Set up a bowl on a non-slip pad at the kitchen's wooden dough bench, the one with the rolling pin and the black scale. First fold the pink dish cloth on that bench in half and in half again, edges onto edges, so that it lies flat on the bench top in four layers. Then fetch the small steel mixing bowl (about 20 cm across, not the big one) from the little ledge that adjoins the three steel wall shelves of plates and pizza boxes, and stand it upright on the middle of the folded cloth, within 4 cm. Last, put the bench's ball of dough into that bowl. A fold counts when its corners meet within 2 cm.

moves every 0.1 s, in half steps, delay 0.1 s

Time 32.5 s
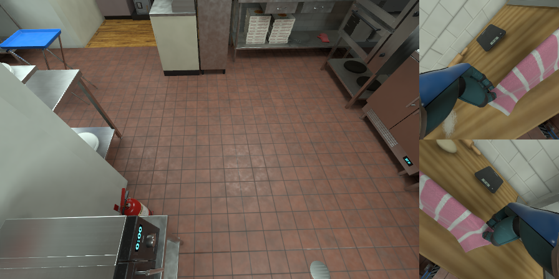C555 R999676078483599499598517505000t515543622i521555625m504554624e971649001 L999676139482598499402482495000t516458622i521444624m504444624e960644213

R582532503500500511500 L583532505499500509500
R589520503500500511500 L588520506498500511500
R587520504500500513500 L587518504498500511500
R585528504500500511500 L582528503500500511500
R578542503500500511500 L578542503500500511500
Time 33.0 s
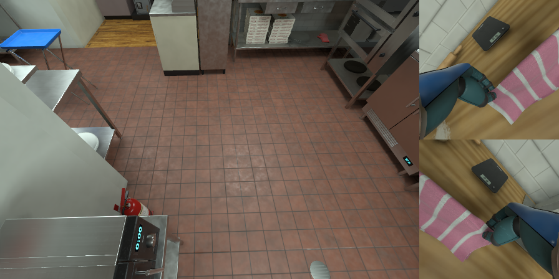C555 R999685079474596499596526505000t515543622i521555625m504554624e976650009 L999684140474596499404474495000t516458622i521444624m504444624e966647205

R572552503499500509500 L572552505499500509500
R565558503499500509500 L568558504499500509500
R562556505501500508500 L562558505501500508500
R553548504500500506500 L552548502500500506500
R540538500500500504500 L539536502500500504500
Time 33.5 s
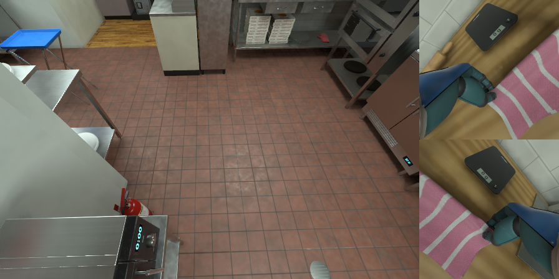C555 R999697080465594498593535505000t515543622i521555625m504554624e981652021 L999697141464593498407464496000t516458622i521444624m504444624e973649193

R522518500 L522518500
R506504500
L497496499
hold
hold
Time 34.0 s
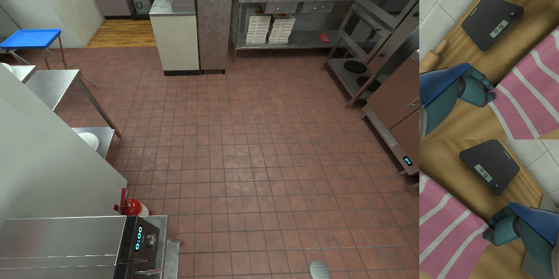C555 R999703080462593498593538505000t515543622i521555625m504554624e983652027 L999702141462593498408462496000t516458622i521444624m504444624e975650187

hold
Rt502509496i499491496m500499499 Lt501491496i499507497m500501499
Rt501497500i500501499m500507501 Lt500502500i500498500m500494501
Rt500484502i500512500m500515501 Lt500515502i500488501m500487501
Rt500479503i500516501m500517502 Lt499520502i500485501m500485501
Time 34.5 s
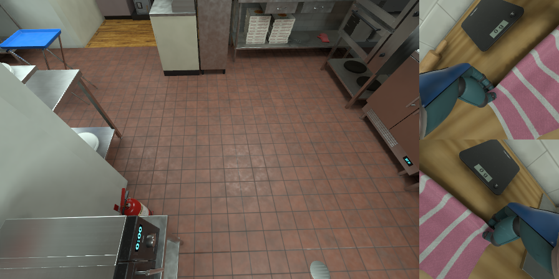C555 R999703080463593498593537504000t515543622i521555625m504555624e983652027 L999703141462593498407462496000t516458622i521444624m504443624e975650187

Rt500480502i500515501 Li500487501
Rt500490500i500508500
Rt500496500i500502500
hold
hold
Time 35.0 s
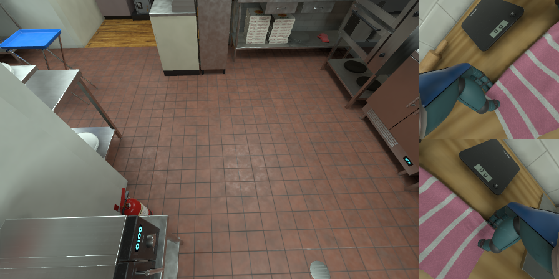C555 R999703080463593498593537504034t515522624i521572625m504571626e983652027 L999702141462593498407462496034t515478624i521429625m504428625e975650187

hold
Rt500501500
R500496500 L500496500
R503496501 L504496500
R504496500 L506496500
R506492500 L506492500
R508486499 L506486500
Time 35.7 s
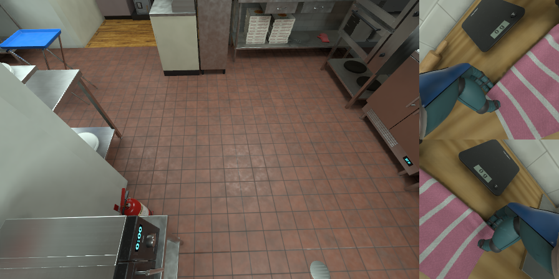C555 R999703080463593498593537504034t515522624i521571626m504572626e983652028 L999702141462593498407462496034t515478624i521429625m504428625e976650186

R507474502 L506474500
R504462500 L506462500
R500444500 L503444501
R495424498e509462495 L494424502e507462508
R480422499502494493500 L483420500500506494500
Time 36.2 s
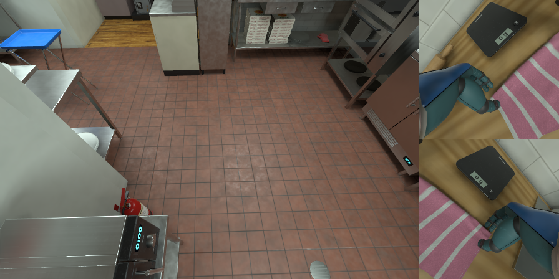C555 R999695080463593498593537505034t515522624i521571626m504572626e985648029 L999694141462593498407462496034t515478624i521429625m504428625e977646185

R458438497504486483500 L470438499498516484500
R436462494506478476500 L457462499496522474500
R427472493507474472500 L451474499495526470500
R423478495506472470500 L446478499495528470500
R421478495508472469500 L447480501495528470500
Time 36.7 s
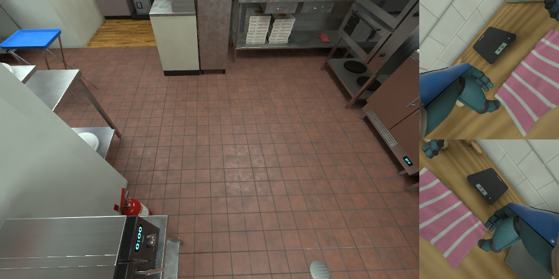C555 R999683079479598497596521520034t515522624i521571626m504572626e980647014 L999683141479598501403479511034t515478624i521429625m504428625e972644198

R425480494507474474500 L449480500496526472500
R434482495506476476500 L455482500497522475500
R452488497504482483500 L466486500498516484500
R474494499 L483492500499510492500
hold
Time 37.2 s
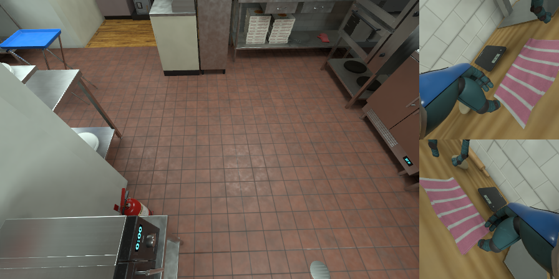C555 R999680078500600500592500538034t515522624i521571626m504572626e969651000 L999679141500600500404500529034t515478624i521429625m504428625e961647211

R500498500 L500500500500500500500
R500498500500500500500
hold
hold
hold
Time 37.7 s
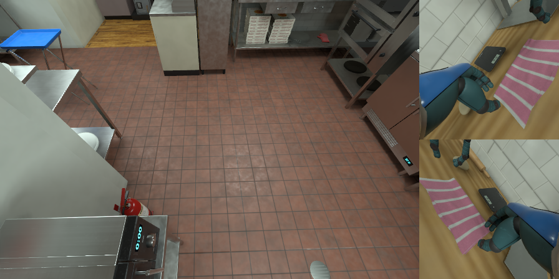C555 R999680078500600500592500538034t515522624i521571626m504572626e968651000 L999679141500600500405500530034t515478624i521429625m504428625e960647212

hold
R499500513500484500500t500489500i500511500m500511500 L508500486500516500500t500511500i500489500m500489500
R495502527500470500500 L514502474500530500500
R494504536500460500500 L517504466500540500500
R494506536500460500500 L516506464500540500500m500497500
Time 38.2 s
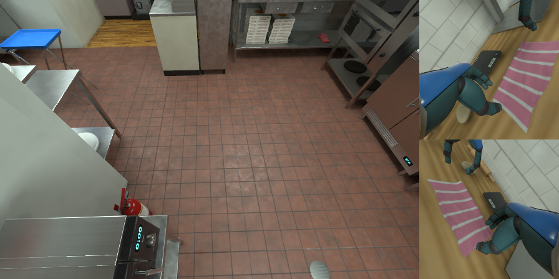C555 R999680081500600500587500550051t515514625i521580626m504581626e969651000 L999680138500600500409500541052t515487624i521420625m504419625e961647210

R496504536500460500500e511498513 L518504463499542498500
R496504536502460499500e512498515 L516504464499540498500
R494504536502460499500 L517504466499540498500
R494506536500460500500 L516506464500540500500
R496504536500460500500 L517504466500540500500
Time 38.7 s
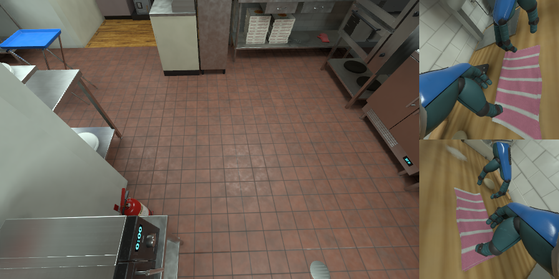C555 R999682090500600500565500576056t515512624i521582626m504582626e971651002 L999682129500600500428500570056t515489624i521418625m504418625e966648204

R494504536500460500500 L516504464500542500500
R494504536500460500500 L517504466500542500500
R494504536500460500500 L516504464500540500500
R496504534502460499500 L515504467500540500500
R494504536502460499500 L517504466499540498500
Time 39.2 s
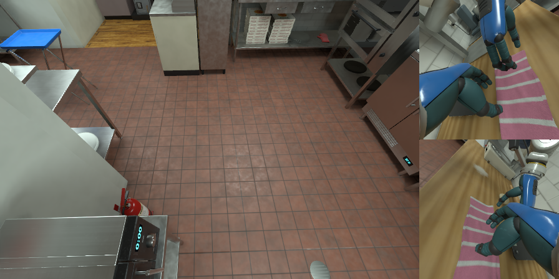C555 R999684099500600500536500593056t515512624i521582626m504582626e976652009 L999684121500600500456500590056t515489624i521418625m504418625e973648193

R494506536500460500500 L517504466499540498500
R494506536500460500500 L517504466500540500500
R494504536500460500500 L517504466500540500500
R495504532500464500500 L513504467500538500500
R494500519499476498500 L507502478499524498500
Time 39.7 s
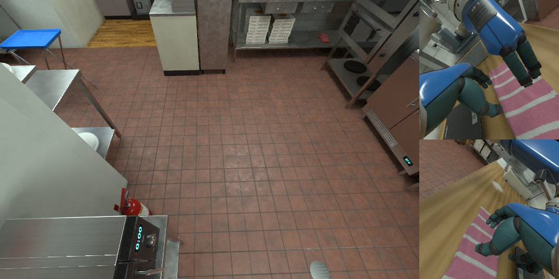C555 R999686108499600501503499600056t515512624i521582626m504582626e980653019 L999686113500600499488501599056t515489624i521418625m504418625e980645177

R496498508
R496496501
hold
hold
hold
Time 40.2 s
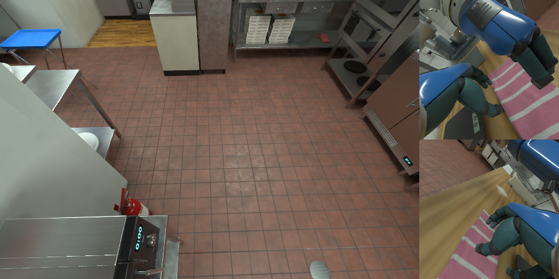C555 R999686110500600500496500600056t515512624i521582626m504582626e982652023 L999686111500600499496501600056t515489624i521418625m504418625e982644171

R498526501 L498524501
R498554501500502500500 L496552501500502500500
R498566501 L496566500
R500556500 L498558501
R498548501 L498546501
R496542501 L496542501
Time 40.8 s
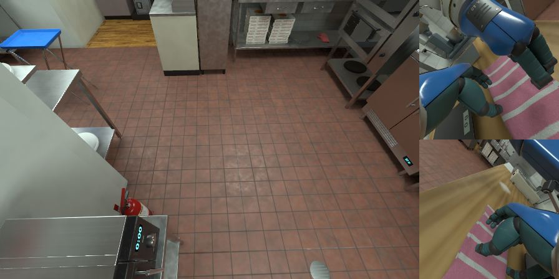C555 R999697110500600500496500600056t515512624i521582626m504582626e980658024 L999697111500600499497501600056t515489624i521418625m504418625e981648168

R496536501 L496536501
R498530501 L496530501
R498518501 L497516499
L496506500
Lt501499500
